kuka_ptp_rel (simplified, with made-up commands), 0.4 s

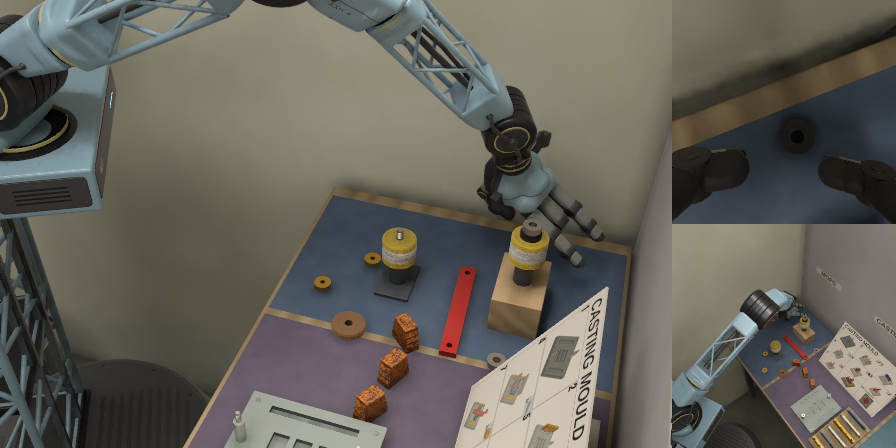R joints 25 58 24 87 -13 23 48, 889 -74 908, 31 19 -93, 61 -79 5, 46, tips 0 -36 158, 30 124 157, 0 34 160, -30 124 157. Torso joints 608. Camera 404 -1133 1842, 10 76 -64, 99 -14 -1

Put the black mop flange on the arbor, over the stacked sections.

PTP_REL {A1 0.27, A2 2.02, A3 0.27, A4 -2.24, A5 -0.23, A6 0.50, A7 -1.34}
GRIP(46.6)
